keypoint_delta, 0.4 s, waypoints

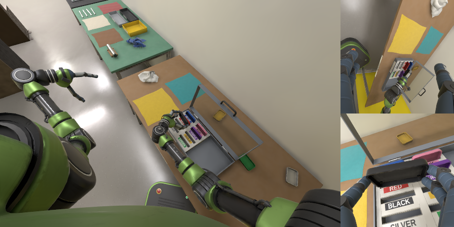R 78 790 452, 74 52 42, 41 13 -90, 91, tips 0 -55 145, 12 57 146, -12 50 147. L -445 567 518, 50 84 21, 53 -49 69, 126, tips 0 75 145, 12 -74 147, -12 -74 147. Base. Camera 1774, 0 85 53, 100 0 0

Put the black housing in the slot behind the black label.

R486538512489512491492499524t500509501i500489501m500495500 L500500500 B500500500
